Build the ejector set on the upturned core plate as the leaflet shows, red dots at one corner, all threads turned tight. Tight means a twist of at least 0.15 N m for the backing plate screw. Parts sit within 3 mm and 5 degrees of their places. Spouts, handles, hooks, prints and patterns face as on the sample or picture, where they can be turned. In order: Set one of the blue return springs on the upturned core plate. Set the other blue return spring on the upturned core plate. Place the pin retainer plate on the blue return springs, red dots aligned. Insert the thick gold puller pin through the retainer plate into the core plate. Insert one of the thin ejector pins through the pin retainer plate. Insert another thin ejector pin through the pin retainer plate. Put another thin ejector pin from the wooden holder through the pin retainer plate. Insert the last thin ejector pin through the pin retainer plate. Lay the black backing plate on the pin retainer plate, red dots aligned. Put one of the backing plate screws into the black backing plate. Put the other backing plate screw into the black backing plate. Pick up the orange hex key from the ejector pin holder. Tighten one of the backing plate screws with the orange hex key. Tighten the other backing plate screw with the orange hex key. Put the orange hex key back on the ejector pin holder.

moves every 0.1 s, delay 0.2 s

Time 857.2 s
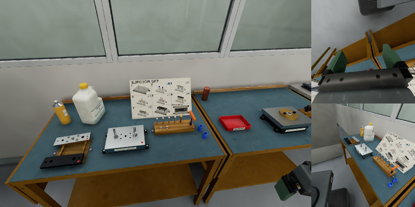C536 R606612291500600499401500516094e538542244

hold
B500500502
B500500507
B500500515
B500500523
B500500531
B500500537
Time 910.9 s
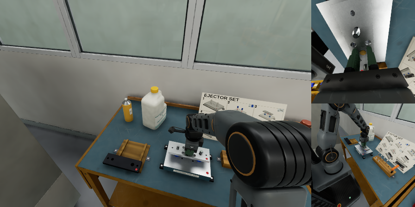C536 R544648352501600499524500597025e548547284

hold
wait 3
R500489500
R503478500
R515472500
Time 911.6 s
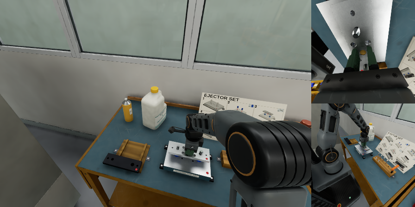C536 R544648352501600499524501597023e548547283

R530475500
R543484499
R551493499
R554499500
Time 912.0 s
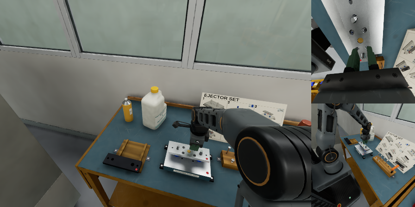C536 R552637352501600500524500597023e551545278

R554501500
R554503500
R555504499
R555505499
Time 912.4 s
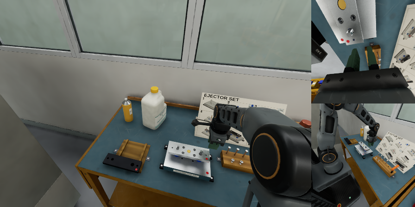C536 R572636352500600499525501597023e556546279

R554505500
R554507500
R554508500
R554510500
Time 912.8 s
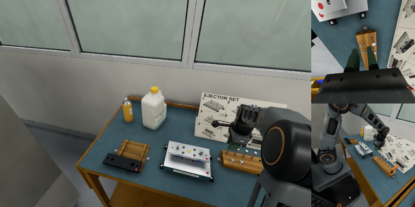C536 R598638352500600499525501597023e567550285

R551513500
R540518500
R528522500
R515522501
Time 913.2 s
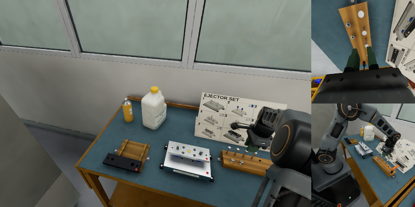C536 R620643352500600499525501597023e577556290

R505518501
R500510500
hold
hold
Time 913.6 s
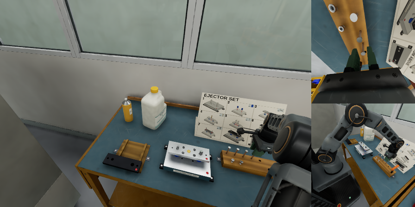C536 R625650352500600499525501597023e581559293

R499499500500500500484
hold
R500500500
hold
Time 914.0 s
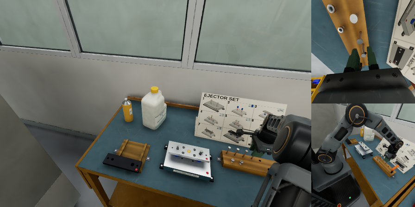C536 R625651352500600499524501597018e581559293

hold
hold
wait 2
R500489500500500500504
R500476500
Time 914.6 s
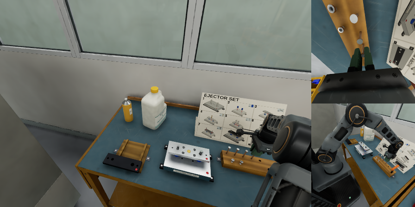C536 R625651352500600499525501597010e581560293

R499461500
R496455500
R483456501
R467463501
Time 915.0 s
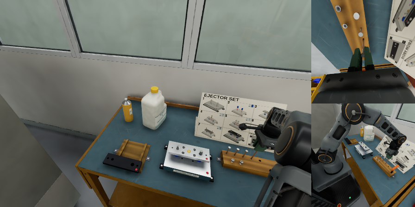C536 R625639352500600499525501597011e579557290

R455472502
R450480502
R448486502
R447489502
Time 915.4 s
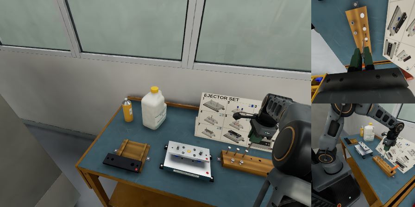C536 R608624353501600499525501597011e567549282

R447491502
R447493502
R446495503
R445496503
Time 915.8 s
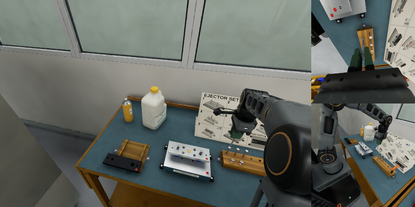C536 R588620353501600499525501597011e560546278

R445499503
R447502502
R453508502
R460514502
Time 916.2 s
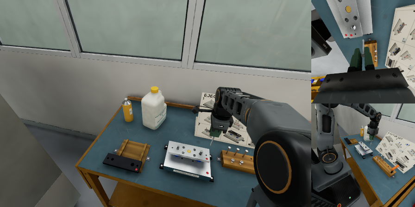C536 R562619354501600499525500597011e552543274

R475518502
R489518501
R497512500
hold
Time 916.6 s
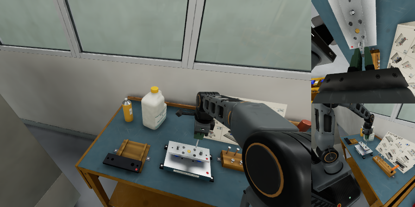C536 R551625355501600499525501597011e550544275

hold
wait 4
R500501500
R500503500
R501506500
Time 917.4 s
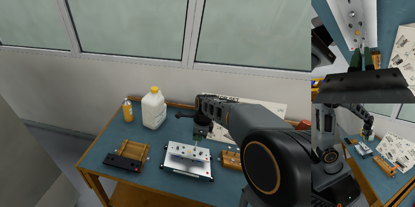C536 R550627355501600499525500597011e550544276

R501507500
R500507500
R500508500
R500512500
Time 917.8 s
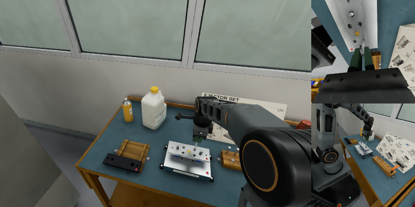C536 R550630355501600499525501597011e550545277

R500517500
R500521500
R500523500
R500523500
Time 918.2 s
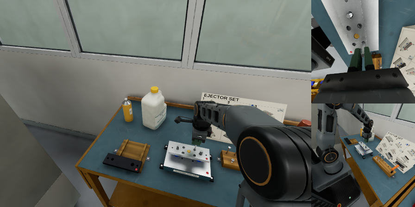C536 R550636354501600499525501597011e550546280

R500523500
R500519500
R501515500
hold
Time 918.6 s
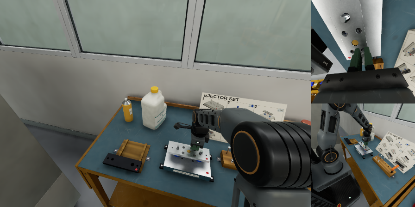C536 R550646354501600499524501597011e550547285

R500502500
hold
hold
R500500500500500500510
R500499500500500500508
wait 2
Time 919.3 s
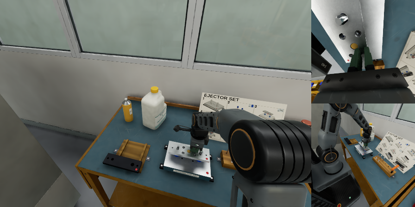C536 R550648354501600499524501597011e550548286

hold
hold
hold
hold
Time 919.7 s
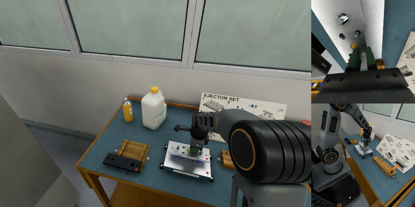C536 R550648354501600499524501597019e550548286

R500490500
R502479500500500500503
R513473500
R526474499
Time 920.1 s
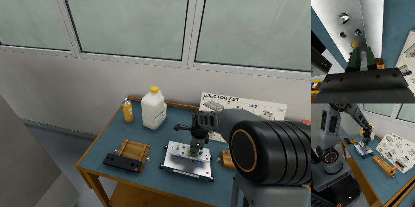C536 R551643354501600499524500597019e550547283

R540483500
R548493500
R552500500
R553502500
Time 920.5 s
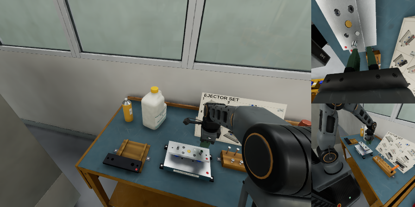C536 R566636355500600499525501597022e554546281

R552504499
R552506500
R552507500
R552509500
